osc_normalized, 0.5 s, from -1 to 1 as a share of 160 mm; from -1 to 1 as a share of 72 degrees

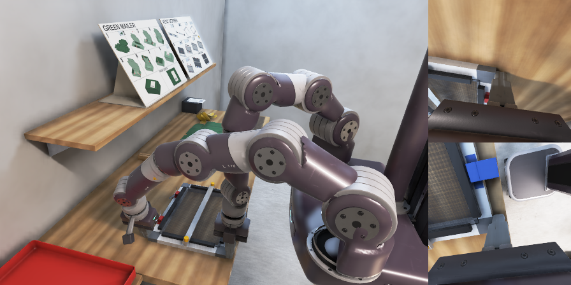R 297 4 15, 0 1 -100, -100 0 0, 0. L 564 7 19, 0 -34 -94, 100 0 0, 0. Base. Camera 208 625 681, 21 -87 -44, -97 -26 4

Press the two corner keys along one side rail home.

[0.039, 0.000, 0.000, -0.003, -0.001, 0.002, 1.00, -0.039, -0.001, 0.000, -0.001, -0.003, 0.002, 1.00, 0.000, 0.000, 0.000]
